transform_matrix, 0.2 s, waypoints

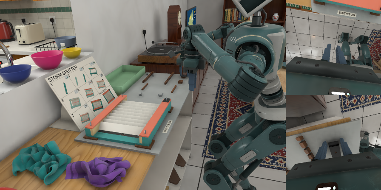R 444 -472 29, 0 0 -100, -100 -1 0, 41. L 255 330 253, 0 0 -100, -8 -100 0, 18. Base. Camera 107 1259 616, 33 -86 -39, -94 -34 -5
right matrix: 0.006 -1.000 0.003 0.444 -1.000 -0.006 0.001 -0.472 -0.001 -0.003 -1.000 0.029; gripper: 0.041
left matrix: 0.997 -0.076 -0.002 0.255 -0.076 -0.997 -0.003 0.330 -0.002 0.003 -1.000 0.253; gripper: 0.018
base: 0.000 0.000 0.000

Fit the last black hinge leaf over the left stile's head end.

right gripper: 0.004
